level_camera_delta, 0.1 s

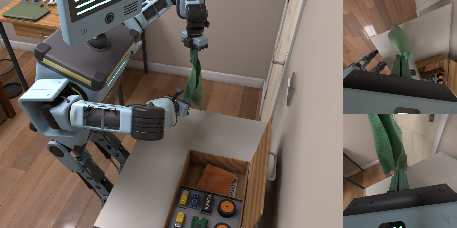R 55 913 1046, 54 41 74, 81 -1 -59, 2. L 82 761 1136, -1 100 -6, 64 -4 -77, 2. Base. Camera 1096, -1 69 73, 100 2 0

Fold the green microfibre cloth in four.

R497496497495494503498 L500504504500516499499 B500500500
